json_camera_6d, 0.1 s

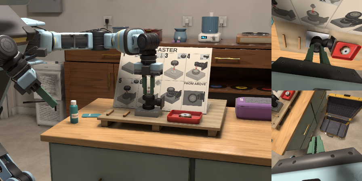R -249 36 1102, 62 71 35, 28 21 -93, 4. L 53 4 1547, 1 98 22, 94 7 -34, 20. Base. Camera 1154, -1 -97 -23
{"right": {"position": [-0.249, 0.036, 1.102], "rotation": [0.735, -0.674, 0.069, 0.284, 0.214, -0.935], "gripper": 0.004}, "left": {"position": [0.053, 0.004, 1.547], "rotation": [0.350, -0.205, 0.914, 0.937, 0.067, -0.343], "gripper": 0.020}, "base": [0.000, 0.000, 0.000]}

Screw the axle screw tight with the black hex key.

{"right": {"position": [-0.249, 0.036, 1.102], "rotation": [0.736, -0.674, 0.069, 0.284, 0.214, -0.935], "gripper": 0.000}, "left": {"position": [0.053, 0.003, 1.547], "rotation": [-0.157, -0.207, 0.966, 0.988, -0.042, 0.151], "gripper": 0.020}, "base": [0.000, 0.000, 0.000]}
